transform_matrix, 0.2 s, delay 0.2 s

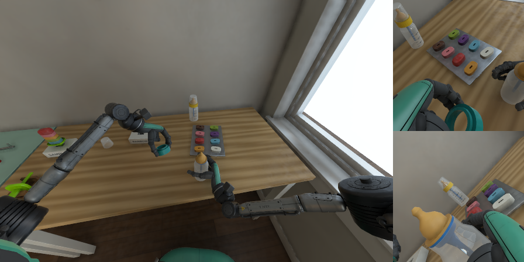R 450 36 75, 40 91 -8, 92 -40 1, 80, tips 15 -1 124, 21 94 125, 4 94 126, -13 95 122, -27 92 108. L 464 174 149, -36 -26 -89, -88 40 24, 51, tips 15 -11 125, 24 -78 125, 7 -78 125, -10 -42 56, -22 -42 51. Base. Head 4 38. Camera 120 6 573, 74 5 -67, 7 -100 -1
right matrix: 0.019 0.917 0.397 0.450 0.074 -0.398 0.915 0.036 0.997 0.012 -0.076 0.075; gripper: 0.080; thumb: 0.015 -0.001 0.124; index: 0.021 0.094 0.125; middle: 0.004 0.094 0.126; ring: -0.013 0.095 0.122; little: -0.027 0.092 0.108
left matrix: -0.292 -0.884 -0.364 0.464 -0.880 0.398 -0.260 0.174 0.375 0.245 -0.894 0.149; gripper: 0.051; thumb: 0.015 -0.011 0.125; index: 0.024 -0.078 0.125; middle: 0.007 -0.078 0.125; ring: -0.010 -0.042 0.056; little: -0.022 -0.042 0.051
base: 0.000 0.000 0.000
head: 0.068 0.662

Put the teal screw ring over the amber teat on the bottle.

right matrix: 0.019 0.918 0.397 0.450 0.074 -0.397 0.915 0.035 0.997 0.012 -0.076 0.075; index: 0.021 0.095 0.125; little: -0.028 0.095 0.106
left matrix: 0.113 -0.927 -0.357 0.457 -0.965 -0.017 -0.260 0.118 0.235 0.374 -0.897 0.188; gripper: 0.037; thumb: 0.017 -0.042 0.118; index: 0.022 -0.063 0.122; middle: 0.006 -0.062 0.121; little: -0.021 -0.041 0.051
